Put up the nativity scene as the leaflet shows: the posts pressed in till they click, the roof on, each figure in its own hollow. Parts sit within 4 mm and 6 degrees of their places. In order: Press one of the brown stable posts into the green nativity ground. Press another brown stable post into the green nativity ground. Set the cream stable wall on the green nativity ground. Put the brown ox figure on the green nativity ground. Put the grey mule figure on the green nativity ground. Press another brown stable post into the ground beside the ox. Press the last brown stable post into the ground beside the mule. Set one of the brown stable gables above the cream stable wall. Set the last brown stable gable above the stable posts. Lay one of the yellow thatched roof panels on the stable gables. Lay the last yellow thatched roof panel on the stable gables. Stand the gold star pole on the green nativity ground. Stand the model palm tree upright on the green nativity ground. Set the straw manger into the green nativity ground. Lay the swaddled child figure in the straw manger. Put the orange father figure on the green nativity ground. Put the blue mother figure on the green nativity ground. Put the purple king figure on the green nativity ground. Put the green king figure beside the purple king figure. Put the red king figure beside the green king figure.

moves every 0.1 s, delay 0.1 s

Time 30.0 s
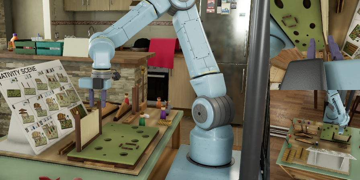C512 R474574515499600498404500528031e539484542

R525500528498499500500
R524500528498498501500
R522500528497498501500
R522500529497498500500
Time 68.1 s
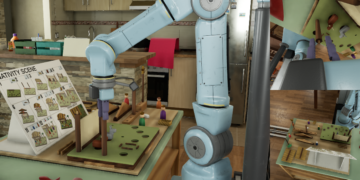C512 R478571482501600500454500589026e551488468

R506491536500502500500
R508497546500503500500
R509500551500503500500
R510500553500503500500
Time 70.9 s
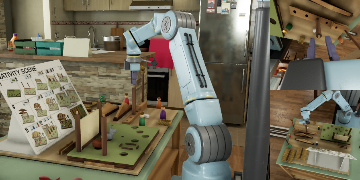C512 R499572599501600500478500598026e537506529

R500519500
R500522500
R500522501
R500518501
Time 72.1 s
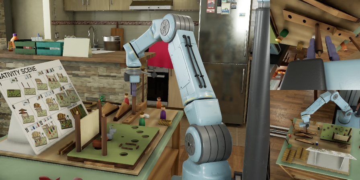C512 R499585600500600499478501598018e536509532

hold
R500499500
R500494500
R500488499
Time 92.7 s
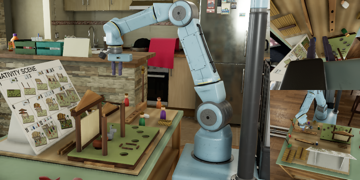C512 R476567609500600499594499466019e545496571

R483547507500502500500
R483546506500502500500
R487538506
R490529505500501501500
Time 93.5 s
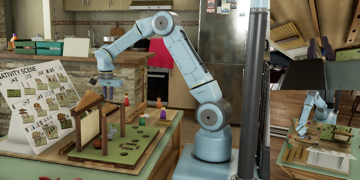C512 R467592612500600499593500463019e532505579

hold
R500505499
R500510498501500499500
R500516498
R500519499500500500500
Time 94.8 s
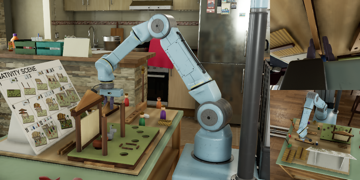C512 R468603611501600500593499463019e528507580

hold
hold
hold
R500496500
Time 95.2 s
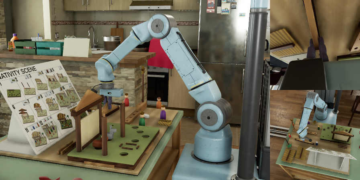C512 R468603611501600500593499463009e528507580

R501490500
R504476498
R508464495e520486491
R513458486
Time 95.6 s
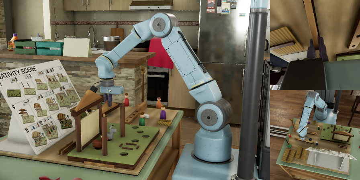C512 R468598611501600500593499463009e530505579

R517458478
R515460470500499500500
R512462466
R510464463
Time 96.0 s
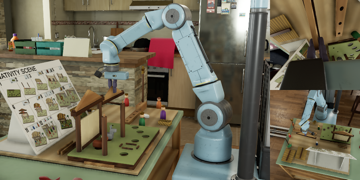C512 R475577600500600500593500463009e546495567

R509465462500499499500
R507467460
R505470456499499500500
R505479453499499500500
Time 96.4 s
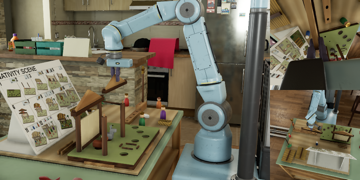C512 R479562583500600500593500464009e555491558

R504488451500499500500
R504495448500499500500
R503499447499498500500
R503500447
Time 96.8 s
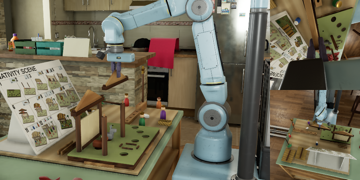C512 R481558561500600500594500466009e561490552

R502500447500499500500
R502500446500499500500
R501500447
R501500448499498500500
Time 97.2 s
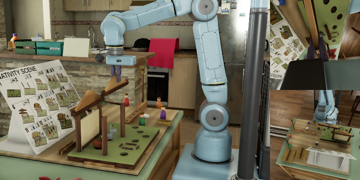C512 R482558540500600500594500467009e561490549

R500500449
R500500451
R500501454500499500500
R500506464
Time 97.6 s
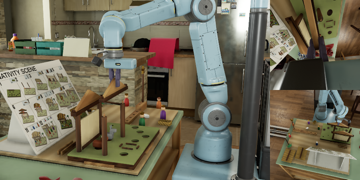C512 R482558515500600500595499469009e555491545

R500511474
R500511485
R500508494
R500504498
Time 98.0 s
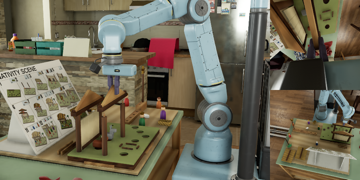C512 R482562505500600500595500470009e551492543

hold
R500500500
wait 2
R501502500500499500500
R501503500
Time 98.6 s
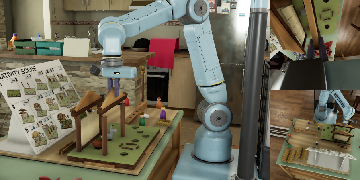C512 R482563504500600500595500470009e551492543

R501503500
R500504500
R500505500
R500505500
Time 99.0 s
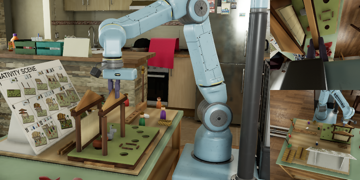C512 R483564504500600500596500470009e551492543

R500505500
R500505500
R500503500
R500502501
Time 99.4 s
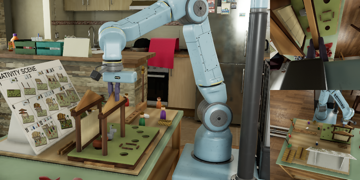C512 R483566504500600500596500470009e550492543

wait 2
R500501500
R500501500500500500513
hold
R500500500
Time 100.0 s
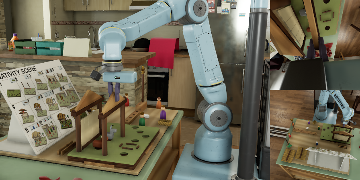C512 R483567505500600500596500470017e550492543

hold
hold
R498499501
R497497501
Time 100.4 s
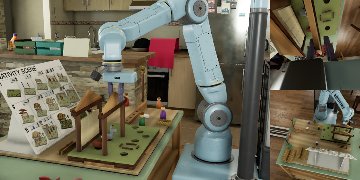C512 R482566505500600500596500470022e550492543

R498494501
R499489501
R499481502500499500500
R498476504500498500500
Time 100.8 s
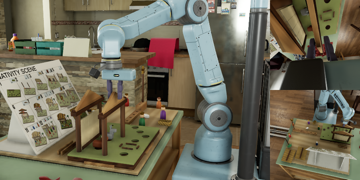C512 R482563505500600500596500471022e551492543

R493481513501496500500
R486491523501493500500
R480498534501489499500
R477500542502487500500e488503513
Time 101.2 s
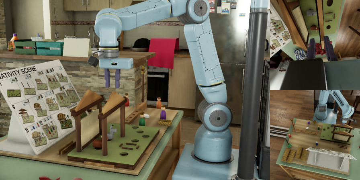C512 R477556512501600501598500479022e550492546

R476500547503486500500
R476500547502486500500
R477500547502485500500
R477500548503485500500
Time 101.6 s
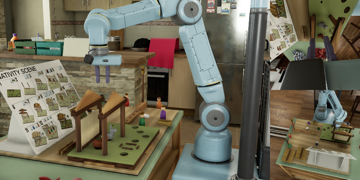C512 R468556530500600503600500498022e546493550

R478500548503486500500
R479501549502486501500
R480500549502485501500
R480500549502485501500
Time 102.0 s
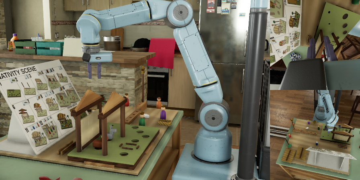C512 R457556554498600507597500523022e538497559

R480501549502485501500
R482500550503485501500
R482500550503486501500
R483500549502486501500
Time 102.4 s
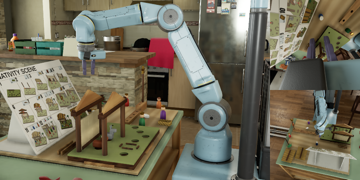C512 R449556576496599509589500545022e531501567

R483500551502485501500
R485500551502485501500e486516527
R486501549502486502500
R486503549501486502500
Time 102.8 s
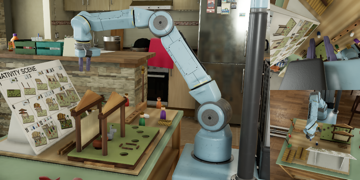C512 R442556596493599511579499562022e526507575

R487510549501486502500
R488519547502487502500
R490527542502488502500
R491533538501489501500
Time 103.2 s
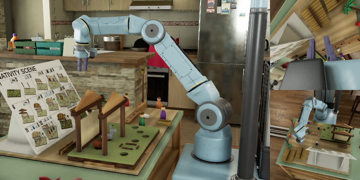C512 R436562620487599510562500578022e519518590

R492536537501489501500
R493537537501490502500
R493537536501490502500
R493537535501490501500
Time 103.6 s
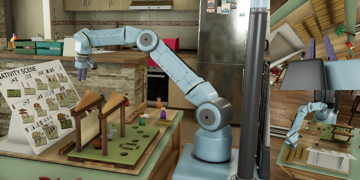C512 R433575634485598509550500587022e516526598

R494540533501491501500
R495541530500492501500
R497535521500494501500
R498528511501497501500
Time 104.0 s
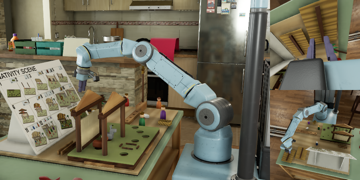C512 R430595650482598507536500593022e511542609

R500518504501499501500
R500508501e503503505
R500503500500500500500
R500501500
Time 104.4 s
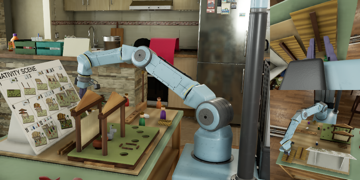C512 R430601652481598507534500594022e512544611

hold
hold
R499504499
R498509498500499500500
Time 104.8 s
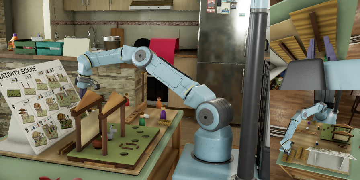C512 R430602652481598507534500594022e512545611

R498512499
R499511500
R501508502
R501504502
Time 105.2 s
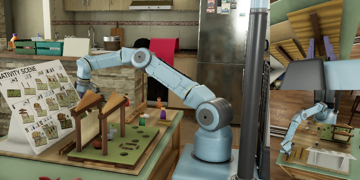C512 R429606652481598507533500594022e511546611

hold
R500501500
R500500500500500500478
hold
R500500500
